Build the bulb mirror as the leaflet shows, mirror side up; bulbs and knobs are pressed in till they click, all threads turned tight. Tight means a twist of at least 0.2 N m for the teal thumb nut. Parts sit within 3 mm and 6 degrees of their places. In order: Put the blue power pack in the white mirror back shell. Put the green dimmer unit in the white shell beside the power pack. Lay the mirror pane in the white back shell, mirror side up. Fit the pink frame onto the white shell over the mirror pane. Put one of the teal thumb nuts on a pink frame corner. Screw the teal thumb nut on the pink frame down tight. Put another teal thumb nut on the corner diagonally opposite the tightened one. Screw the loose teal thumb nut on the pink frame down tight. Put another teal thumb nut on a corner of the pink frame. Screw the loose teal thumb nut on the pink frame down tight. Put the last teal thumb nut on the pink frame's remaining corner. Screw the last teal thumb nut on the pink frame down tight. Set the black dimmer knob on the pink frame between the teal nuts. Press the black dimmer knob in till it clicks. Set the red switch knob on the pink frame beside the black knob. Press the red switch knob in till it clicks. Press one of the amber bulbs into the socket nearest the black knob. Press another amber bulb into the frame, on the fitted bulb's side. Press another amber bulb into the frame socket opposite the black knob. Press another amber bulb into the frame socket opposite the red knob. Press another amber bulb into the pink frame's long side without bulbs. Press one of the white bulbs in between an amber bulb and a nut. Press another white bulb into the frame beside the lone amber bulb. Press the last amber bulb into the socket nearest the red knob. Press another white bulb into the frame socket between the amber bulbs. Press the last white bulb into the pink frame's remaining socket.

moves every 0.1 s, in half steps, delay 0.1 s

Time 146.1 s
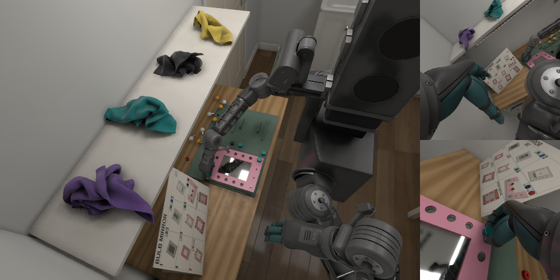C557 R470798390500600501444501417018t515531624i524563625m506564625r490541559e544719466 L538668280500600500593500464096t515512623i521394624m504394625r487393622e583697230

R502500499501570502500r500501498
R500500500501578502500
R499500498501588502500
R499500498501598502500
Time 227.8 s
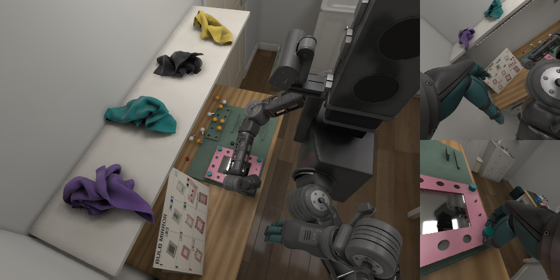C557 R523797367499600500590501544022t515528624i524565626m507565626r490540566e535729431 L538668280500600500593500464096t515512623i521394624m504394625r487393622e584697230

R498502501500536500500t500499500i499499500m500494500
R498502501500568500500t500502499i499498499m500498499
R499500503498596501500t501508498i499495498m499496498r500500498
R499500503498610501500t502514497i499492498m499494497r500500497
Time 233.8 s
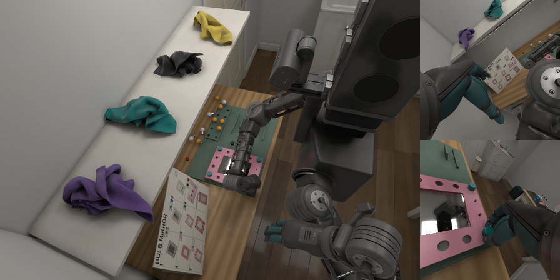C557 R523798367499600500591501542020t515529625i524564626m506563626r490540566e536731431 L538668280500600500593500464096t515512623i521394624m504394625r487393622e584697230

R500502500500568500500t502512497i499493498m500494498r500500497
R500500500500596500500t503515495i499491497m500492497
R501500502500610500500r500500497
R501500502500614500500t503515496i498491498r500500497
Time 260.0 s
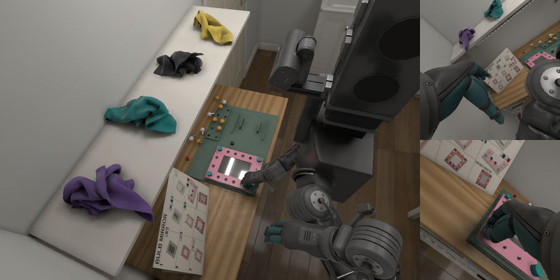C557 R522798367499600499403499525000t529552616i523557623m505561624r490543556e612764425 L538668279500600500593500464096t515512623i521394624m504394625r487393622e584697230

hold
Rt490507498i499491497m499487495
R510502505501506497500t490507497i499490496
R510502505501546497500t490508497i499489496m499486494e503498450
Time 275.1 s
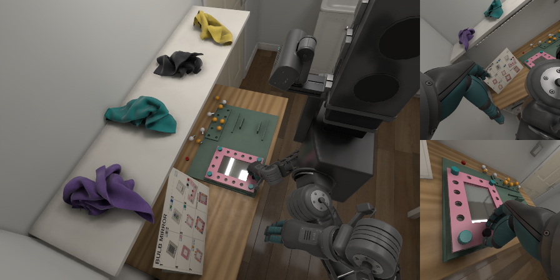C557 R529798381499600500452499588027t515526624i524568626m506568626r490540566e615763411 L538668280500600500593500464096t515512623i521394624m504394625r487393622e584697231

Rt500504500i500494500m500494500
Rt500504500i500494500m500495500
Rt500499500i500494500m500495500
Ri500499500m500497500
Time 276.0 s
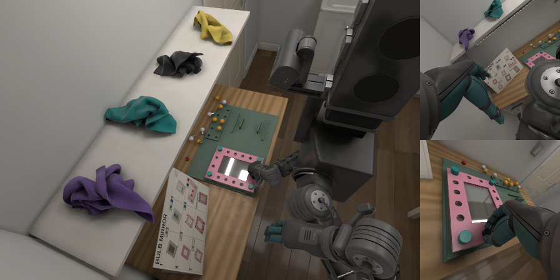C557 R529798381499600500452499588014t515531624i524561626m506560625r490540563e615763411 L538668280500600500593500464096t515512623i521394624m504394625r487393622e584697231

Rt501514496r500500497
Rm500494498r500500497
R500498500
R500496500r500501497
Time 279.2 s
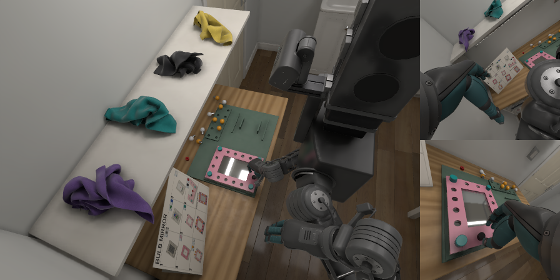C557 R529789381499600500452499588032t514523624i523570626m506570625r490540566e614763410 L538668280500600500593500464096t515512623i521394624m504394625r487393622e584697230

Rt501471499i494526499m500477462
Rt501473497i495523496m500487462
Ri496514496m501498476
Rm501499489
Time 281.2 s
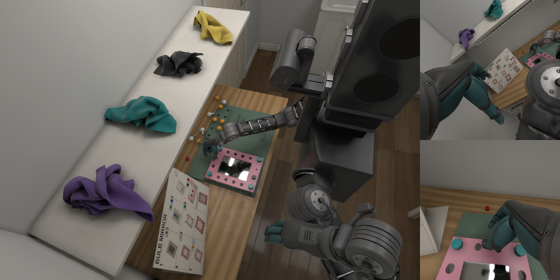C557 R467791412482588455416510554020t515521624i516567624m507544573r490541565e584759446 L538668280500600500593500464096t515512623i521394624m504394625r487393622e584697231

R394556560481480524500i500504501
R408554552482486521500t500498501m500500501r500500501
R430546540485490518500
R453530528491494512500e446468505
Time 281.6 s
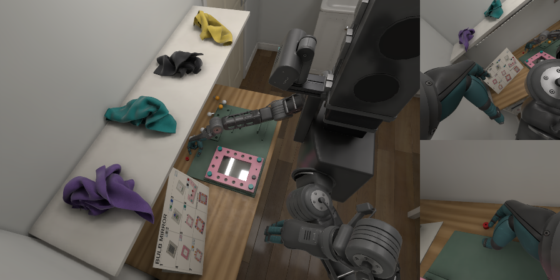C557 R445801424477577440408503540020t515522624i516571625m507544574r490541566e568751452 L538668280500600500593500464096t515512623i521394624m504394625r487393622e584697231

R478516515i499500500e472482506
R496506506501500502500
hold
hold
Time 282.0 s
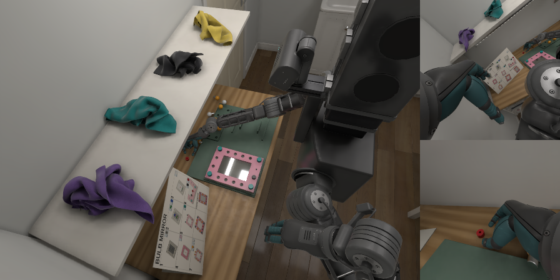C557 R439804428475573437407500537021t515522625i515572626m506544574r490540566e561747452 L538668280500600500593500464096t515512623i521394624m504394625r487393622e584697230

R491506486
R484514474
R484518468
R490518478
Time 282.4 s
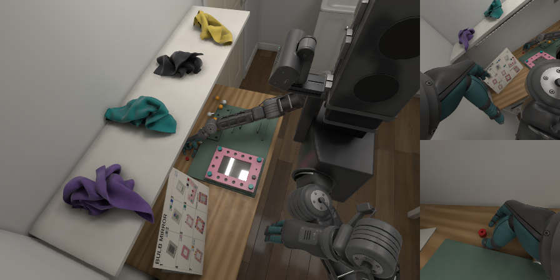C557 R438805426475573437407499537021t515522625i515572626m506544574r490540566e559747450 L538668280500600500593500464096t515512623i521394624m504394625r487393622e584697230

R496512489
hold
R499502498
Rt499500500
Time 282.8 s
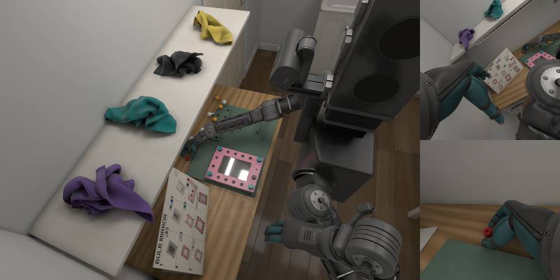C557 R436808422475573437407499537021t516522625i515572626m506544574r490540566e557746447 L538668280500600500593500464096t515512623i521394624m504394625r487393622e584697230

Rt499506500i500494500
hold
Rt499506500i500493500
Rt499506500i500493500
Rt499505500i500493500
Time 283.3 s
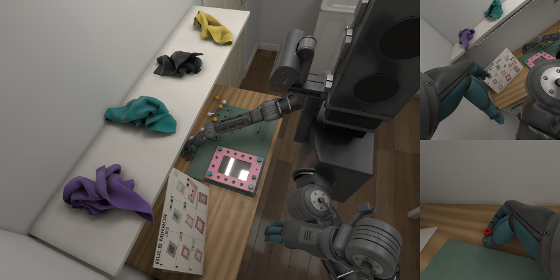C557 R436808422475573437407499537013t516527625i515566626m506544574r490540566e557746447 L538668280500600500593500464096t515512623i521394624m504394625r487393622e584697230

Rt499505500i501493500
Rt499503499i500496499
Rt500507498i501493498m500500499r500500499
R502500499t500509497i501491497m500500497r500500497
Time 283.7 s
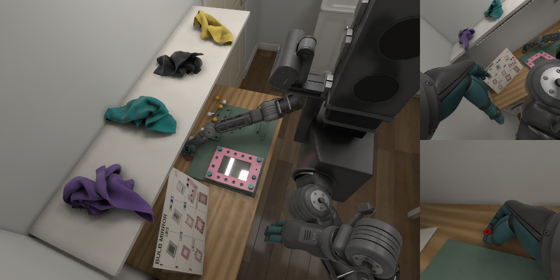C557 R436808422475573437407499537008t516529625i515562626m506544574r490540566e557746447 L538668280500600500593500464096t515512623i521394624m504394625r487393622e584697230

R503484501t500510497i502490497
R501464502t500508498i501491498m500500497r500500497
R498452501t500506499i501494498m500500497r500500497
R500454500504500499500m500500497
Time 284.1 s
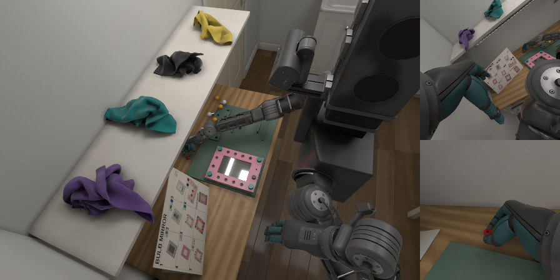C557 R436805422475573437407499537007t515530624i515561626m506544571r490541563e558747449 L538668280500600500593500464096t515512623i521394624m504394625r487393622e584697230

R513460500517500494500r500501498
R524466502533500486500t501507498
R534478507550500480500
R537488508561500476500t501508498i501493498
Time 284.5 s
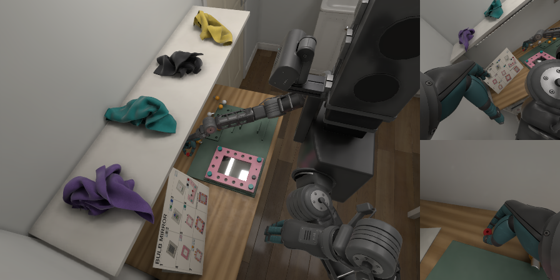C557 R440796423480584450407500537008t515530625i515561626m507544568r490541560e561747452 L538668280500600500593500464096t515512623i521394624m504394625r487393622e584697230

R541496507565500474500i501492498m500500499
R541496507567500474500t501509498i501491498m500500498
R541500507567500474500m500500498r500500499
R541500507566498472500m500500498r500501498
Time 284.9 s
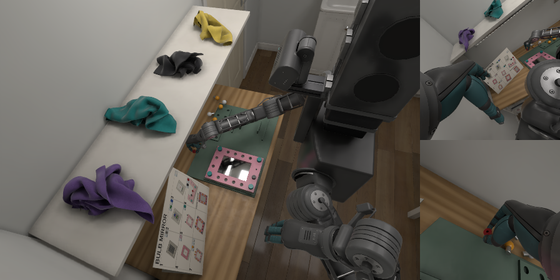C557 R449795426496600495407499538007t515530625i515561626m507544567r490542560e560746452 L538668280500600500593500464096t515512623i521394624m504394625r487393622e584697230

R543502506566498472500m500500498
R543504506566500472500e463482473
R543506506566500472500
R539506507563500473500
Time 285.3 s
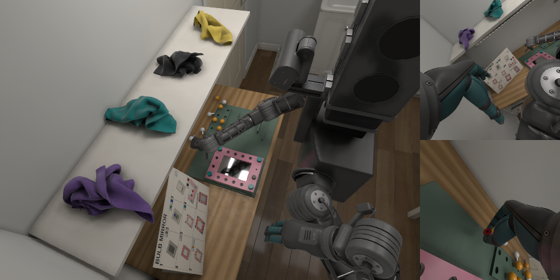C557 R458795429515590540407499537007t515530625i515561626m507544565r490542558e553744448 L538668280500600500593500464096t515512623i521394624m504394625r487393622e584697230

R529514504546500479500
R516522503526500489500t501508498
R507524502t502506499i501493498m500500501r500500501
R503522501m500500502r500499501
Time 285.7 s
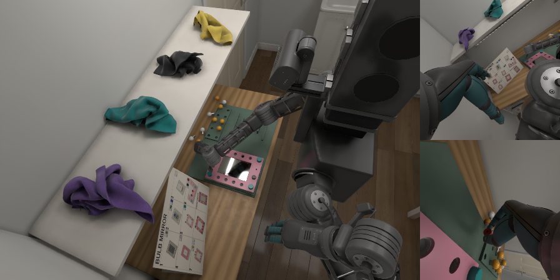C557 R464798431525573563407499537007t515530625i515561626m507544565r490542558e549742441 L538668280500600500593500464096t515512623i521394624m504394625r487393622e584697230

R500518500t501506499r500499502
R500518500i501494498m500500502
R499518498
R500518500
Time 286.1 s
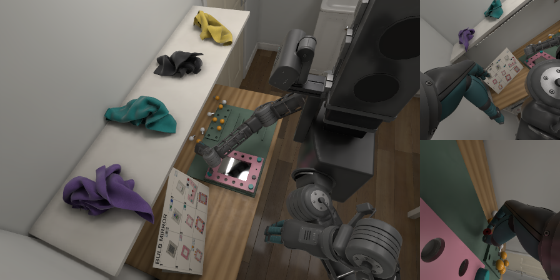C557 R464802431525573563407499537008t516530625i515561626m507544567r490542560e549743439 L538668280500600500593500464096t515512623i521394624m504394625r487393622e584697230

R500512500
hold
R500500500
hold
R501500502502500499500t500505499i501495499
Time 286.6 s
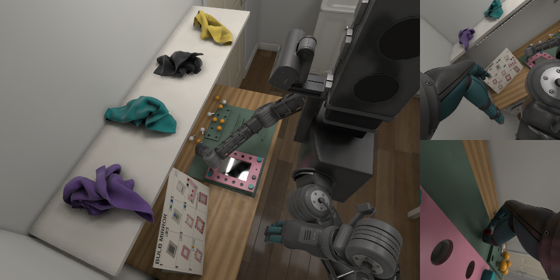C557 R464804431525573563407499537008t516530625i515561626m507544568r490542560e549743438 L538668280500600500593500464096t515512623i521394624m504394625r487393622e584697230

R500500500t500502500i500498500
Rt500499500i500501500
Rt500497500i499503500
Rt500495499i499505499
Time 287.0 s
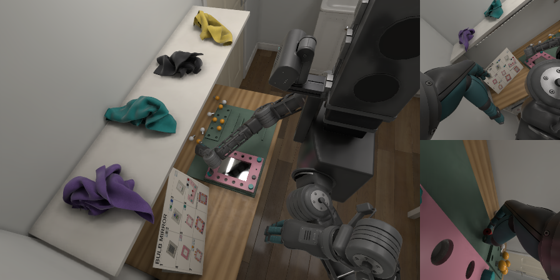C557 R464804431525573564407499537010t516529625i515563626m507544568r490542560e549743438 L538668280500600500593500464096t515512623i521394624m504394625r487393622e584697230

Rt500491499i500511499m500500502r500499503
Rt499494500i500508500r500499504
Rt499497500m500500502r500499504
Rm499499504r500500503
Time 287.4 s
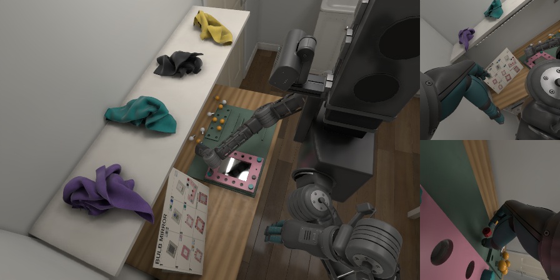C557 R464804431525573564407499537022t516521625i515572626m507544570r490540563e549743438 L538668280500600500593500464096t515512623i521394624m504394625r487393622e584697230

Ri500499500m499499504r500500502
hold
Rr500500501
Rm500501501
R500498500498500501500
R498484494488500502500
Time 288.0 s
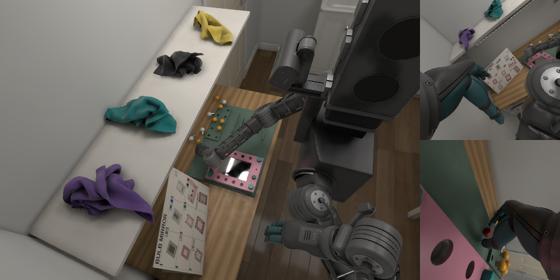C557 R464804431525573564407499537022t515521624i515572626m506543574r490540566e549743438 L538668280500600500593500464096t515512623i521394624m504394625r487393622e584697230

R497470492475498507500
R499474504459498511500
R506490517445496513500e553510575
R509498524440496515500e565512579
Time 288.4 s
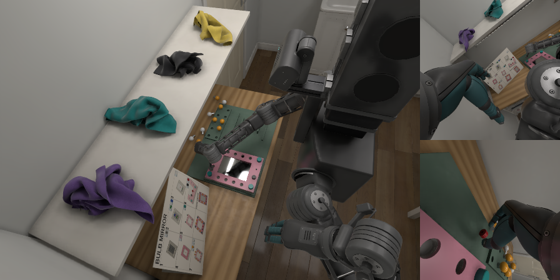C557 R463800430521584551407501536022t515521624i515572626m506544574r490540566e553744445 L538668280500600500593500464096t515512623i521394624m504394625r487393622e584697230

R510498526438496518500e570512570
R509502524438496518500e574510563
R511502524438496518500
R510504526439496520500
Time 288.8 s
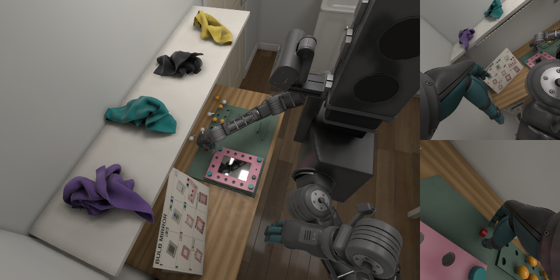C557 R465800433508599511405505531022t515521624i515572626m506544574r490540566e567746459 L538668280500600500593500464096t515512623i521394624m504394625r487393622e584697231

R510504526437496521500
R510506526437496521500
R509506524440496522500
R509508524440498522500e542500517
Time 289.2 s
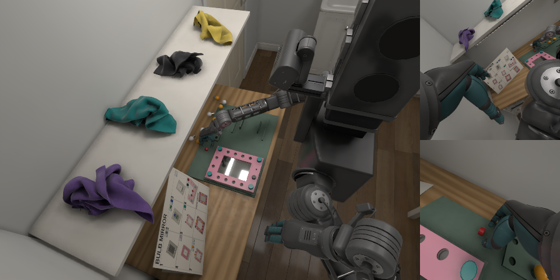C557 R466801437495594467404504526022t515521624i515572626m506544574r490540566e580747468 L538668280500600500593500464096t515512623i521394624m504394625r487393622e584697231

R508508523444498520500e533516490
R504506518462500514500e520520480
hold
hold
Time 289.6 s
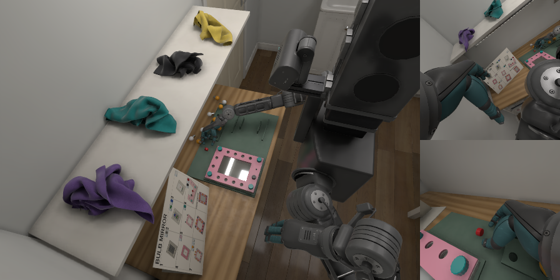C557 R467801440484575436403500524022t515521624i515572626m506544574r490540566e587749468 L538668280500600500593500464096t515512623i521394624m504394625r487393622e584697231

hold
hold
hold
R496506484500510500500
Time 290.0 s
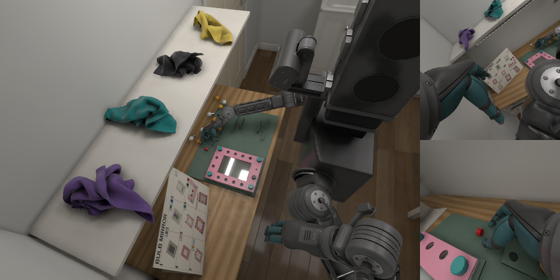C557 R467801440484574435403500524022t515521624i515572626m506544574r490540566e587749468 L538668280500600500593500464096t515512623i521394624m504394625r487393622e584697230

R491512469498520501500
R491518463498518501500
R490516472
R493510486
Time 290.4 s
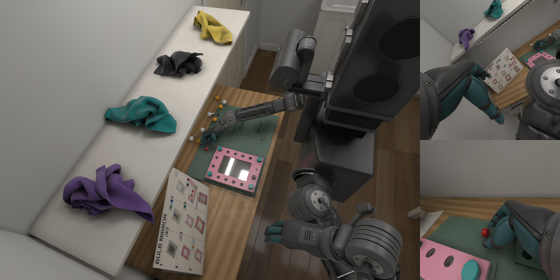C557 R465804435477573436406500534022t515521624i515572626m506544574r490540566e588752464 L538668280500600500593500464096t515512623i521394624m504394625r487393622e584697230

hold
hold
R500500500t500505500i500493500
hold
Rt500505500i500493500
